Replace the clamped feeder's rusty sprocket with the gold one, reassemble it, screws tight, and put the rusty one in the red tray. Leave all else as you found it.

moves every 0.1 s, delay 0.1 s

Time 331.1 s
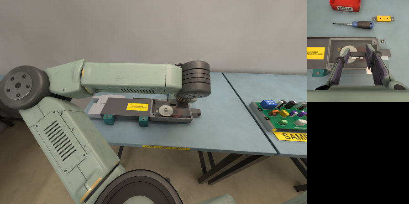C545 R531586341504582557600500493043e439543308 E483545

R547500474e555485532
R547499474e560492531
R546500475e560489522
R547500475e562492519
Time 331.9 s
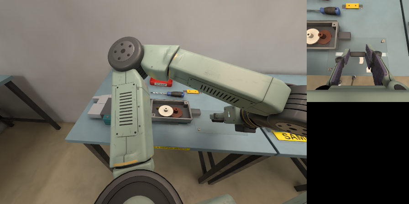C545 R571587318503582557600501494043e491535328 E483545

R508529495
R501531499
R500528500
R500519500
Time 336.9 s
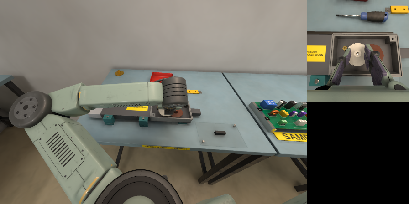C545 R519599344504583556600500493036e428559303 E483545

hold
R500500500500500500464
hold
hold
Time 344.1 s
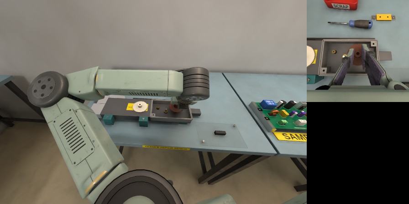C545 R531591346504582557600500493019e439550312 E483545

R490500553
R490500554501501500500
R491499553
R491500553501501500500e504511508
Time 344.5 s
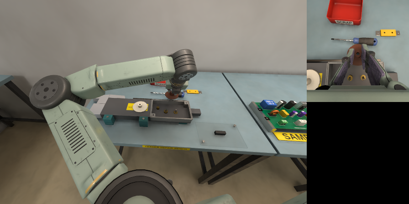C545 R528590368505583556600500492019e438554312 E483545

R490500554501501500500e506512510
R491500554
R491500554501501500500
R491500554501502500500
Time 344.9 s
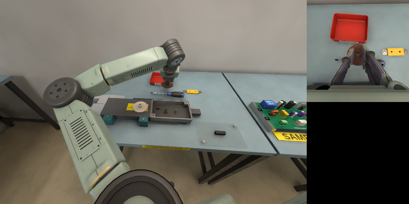C545 R524590391505583556600500490019e441558317 E483545

R491500554
R491500550
R494506536502501500500
R497511520
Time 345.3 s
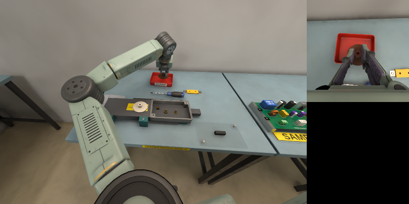C545 R520590414506583556599500489019e448560323 E483545

R499509508
hold
hold
hold
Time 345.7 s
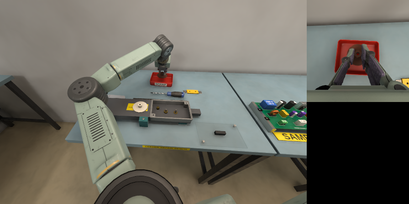C545 R519594419507582557599500488019e450562324 E483545

R500508498
R499517497
R499520497
R499518497
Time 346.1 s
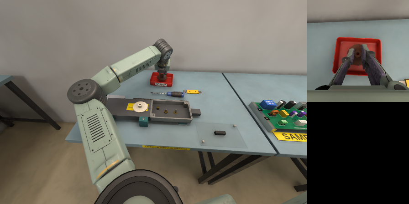C545 R518598419507582557599500488019e449564324 E483545

R499514497
R500508499
R500504500
hold
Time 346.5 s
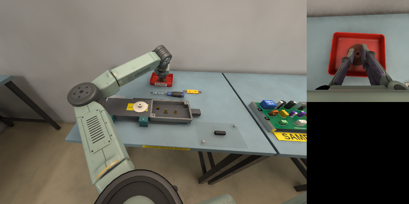C545 R518604418507582557599500488019e447567323 E483545

hold
R500500500500500500517
hold
hold
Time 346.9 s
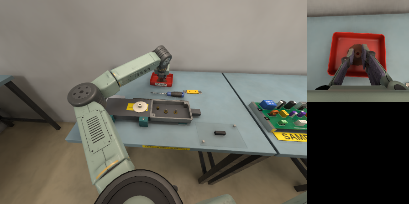C545 R518604418507582557599500488023e447568323 E483545

hold
hold
hold
R500498500
R500487500
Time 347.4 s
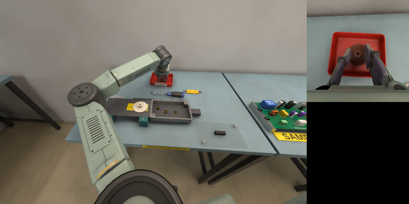C545 R518604418507582557599500488036e447567323 E483545

R497476501500499500500
R480478506499497500500
R461488512499494500500
R448496517500492500500
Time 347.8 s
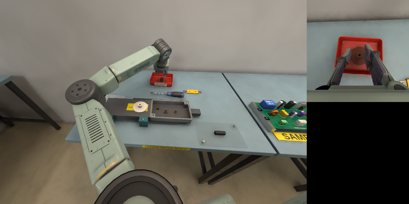C545 R515596419506582557599500490036e447564323 E483545

R445499518501492500500
R445500518500492500500
R443501518500491500500
R442501518500491500500
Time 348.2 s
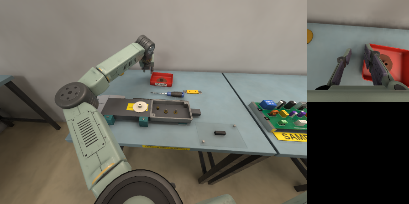C545 R491595427499582557600500502036e442564319 E483545

R444501517501491500500
R443501518501491501500
R444501518500492501500
R444501518500491500500
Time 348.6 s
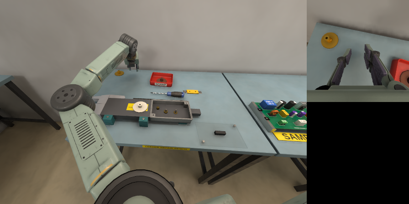C545 R466596435492582557599500515036e440565317 E483545

R447501517501491500500
R460504513501494501500
R474506509500496501500
R487505505
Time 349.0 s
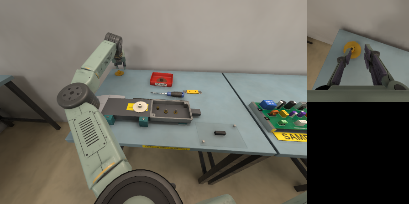C545 R443597442485582555596500527036e443565320 E483545

hold
hold
hold
hold
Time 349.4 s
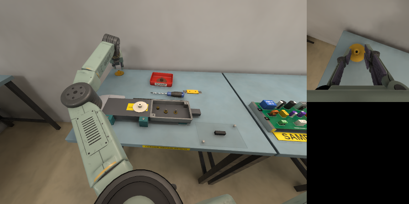C545 R440598443484582555596500528036e444566321 E483545

hold
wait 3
R497500504
R494499508
R496500506
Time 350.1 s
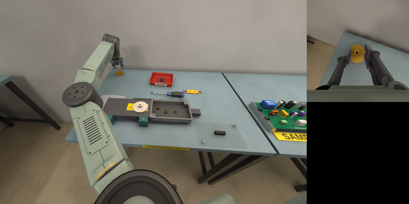C545 R439598444484582555596500528036e445566322 E483545

R498500502
hold
hold
hold
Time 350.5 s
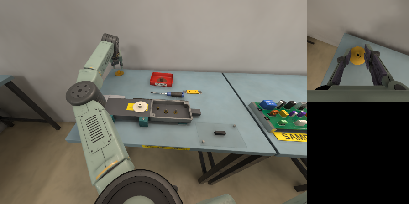C545 R438598445484582555596500528036e447565323 E483545

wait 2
R500507500
R500514500
R500517500
R501514500
R500509500
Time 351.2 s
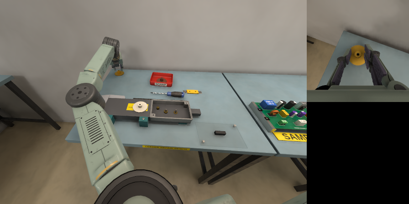C545 R438602445484582555596500528036e446568323 E483545

hold
hold
hold
R500500500500500500464
hold
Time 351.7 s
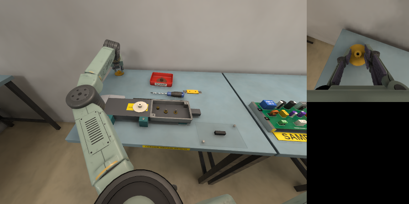C545 R438605445484582555596500528036e446569323 E483545

hold
hold
hold
hold
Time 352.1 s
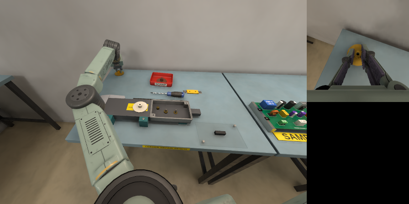C545 R438605445484582555596500528019e446569323 E483545

hold
hold
hold
hold
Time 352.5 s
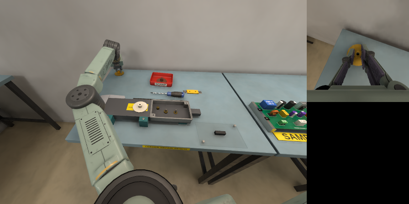C545 R438605445484582555596500528018e445569322 E483545

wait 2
R500486500
R501472499
R507463493
R515464485501501500500
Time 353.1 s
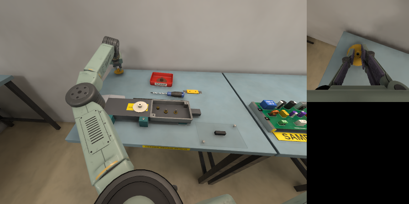C545 R438599445484582555596500528018e447566323 E483545

R525478472500503500500e476493480
R534493461500504500500
R540500457500505500500
R539501457499505499500
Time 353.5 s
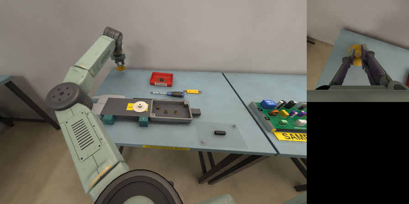C545 R449589434485581556597500525018e437562314 E483545

R540501456498505499500
R540501456499505499500
R541500456499504499500
R541500456499504500500
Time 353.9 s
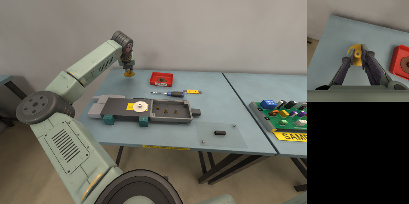C545 R466589415489581557598500518018e428561304 E483545

R541501456499505500500
R540500457499505499500
R541500456499505499500
R541500455499504500500e499498498
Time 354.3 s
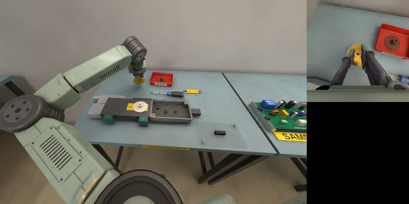C545 R484589396493582558599500511018e425559299 E483545

R541500456499504500500e501496501
R541501457499505499500e504493503
R541500456500505499500e506492505
R541500456500505500500e509491509
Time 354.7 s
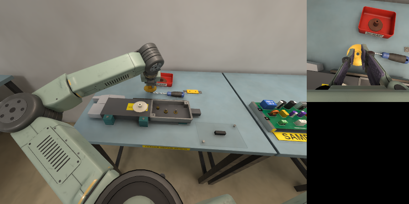C545 R501589376497582558600500505018e425557299 E483545

R541500456499505500500
R540500457499504499500
R541500457499504499500
R538501460499504500500
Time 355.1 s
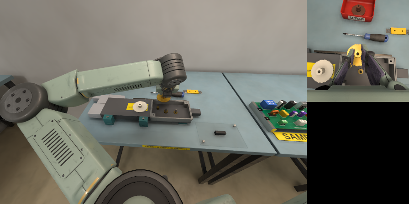C545 R519589357501581558600500498018e431551303 E483545

R528508471499504500500
R516514483
R506511493
R502504498
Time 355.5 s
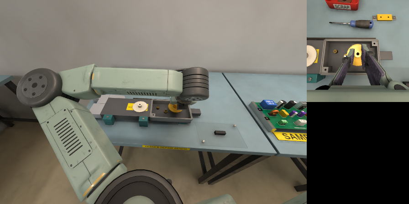C545 R531592344504582557600500493018e438547310 E483545

hold
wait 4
R500500500
R501501500
R501503500
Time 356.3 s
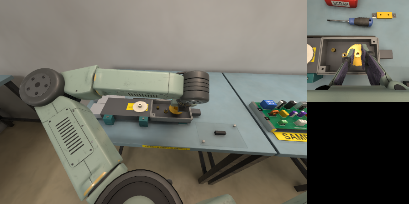C545 R531594343504582557600500493018e439547310 E483545

R500505500
R500506500
R500505500
R500505500
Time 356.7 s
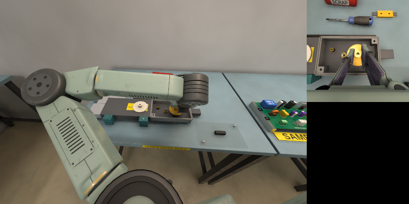C545 R532595344504582557600500493018e439548311 E483545

R500505500
R500505500
R500505500
R500506500
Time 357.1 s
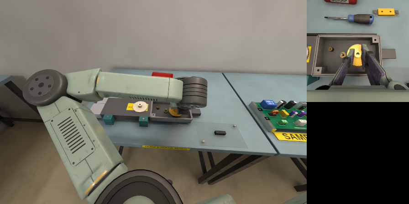C545 R532598343504582557600500493018e439548311 E483545

R500505500
hold
hold
R500501500500500500518
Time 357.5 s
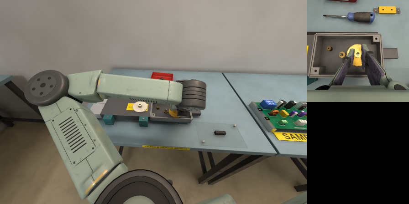C545 R532600343504582557600500493018e439549311 E483545

hold
hold
hold
hold
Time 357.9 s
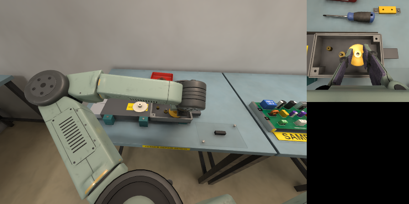C545 R532600343504582557600500493031e439549311 E483545

hold
R500496500
R500484500
R494475501
